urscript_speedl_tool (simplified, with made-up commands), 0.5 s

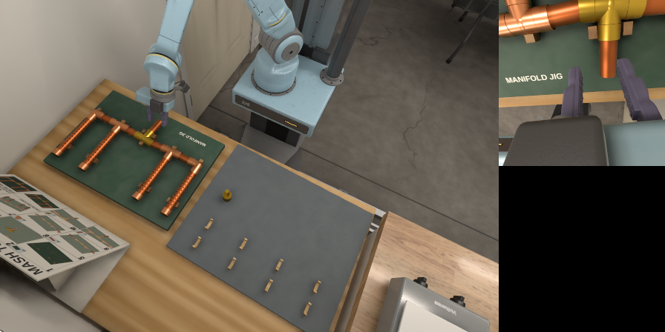R -211 804 579, -13 95 -29, -92 -1 38, 35. Base. Camera 883, 6 88 47, 100 -7 0

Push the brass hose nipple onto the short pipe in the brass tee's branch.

speedl(in_tool([0.040, -0.076, -0.038, 0.08, -0.46, -0.42]), a=5)
rq_move(119)
set_base([0.000, 0.000, 0.000])
